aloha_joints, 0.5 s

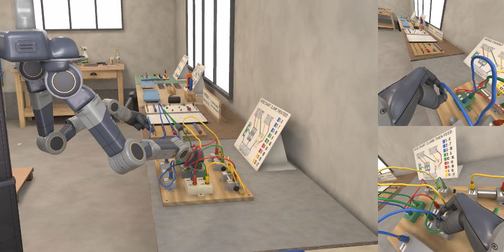R joints 18 37 -57 52 59 -19 40, 646 6 945, 15 82 -56, 96 -25 -10, 3, tips 10 33 125, 17 56 127, 7 45 63, -10 43 56, -22 42 51. L joints -9 12 21 94 -1 -49 57, 599 255 1034, 59 -44 -68, -59 -81 1, 2, tips 16 -35 124, 16 -58 125, 7 -45 63, -11 -44 55, -22 -42 50. Torso joints 742. Base. Camera -258 -1426 1524, 52 82 -25, 84 -54 -1
[-0.153, 0.215, 0.358, 1.646, -0.018, -0.856, 0.995, 0.02, 0.016, -0.035, 0.124, 0.016, -0.058, 0.125, 0.007, -0.045, 0.063, -0.011, -0.044, 0.055, -0.022, -0.042, 0.050, 0.312, 0.637, -0.996, 0.912, 1.034, -0.333, 0.705, 0.03, 0.010, 0.033, 0.125, 0.017, 0.056, 0.127, 0.007, 0.045, 0.063, -0.010, 0.043, 0.056, -0.022, 0.042, 0.051, 0.742, 0.000, 0.000, 0.000]

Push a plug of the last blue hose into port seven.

[-0.153, 0.222, 0.358, 1.637, -0.021, -0.855, 0.995, 0.00, 0.018, -0.049, 0.119, 0.018, -0.046, 0.121, 0.007, -0.045, 0.063, -0.010, -0.044, 0.056, -0.021, -0.042, 0.050, 0.293, 0.656, -1.014, 0.847, 1.174, -0.291, 0.596, 0.00, 0.017, 0.058, 0.116, 0.020, 0.032, 0.116, 0.007, 0.045, 0.063, -0.010, 0.044, 0.056, -0.021, 0.041, 0.051, 0.742, 0.000, 0.000, 0.000]
